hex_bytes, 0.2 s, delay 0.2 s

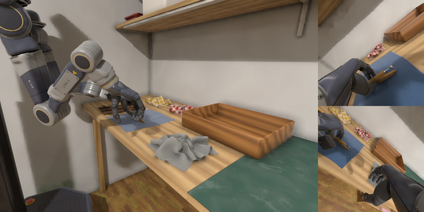R -111 201 563, 0 100 0, 82 0 58, 44, tips 15 18 124, 21 76 125, 4 76 125, -12 77 122, -28 79 109. L -128 269 847, 35 91 24, -74 42 -53, 10, tips 15 -33 124, 24 -58 125, 6 -58 124, -10 -43 56, -22 -42 51. Base. Camera 1070, 0 27 96, 100 -1 0

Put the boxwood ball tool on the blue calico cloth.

8008008008008008008BA8008008008008008008008008008008008008008008008018248437FF81382DFFF800800800800800800800800800800800800800800800800800800
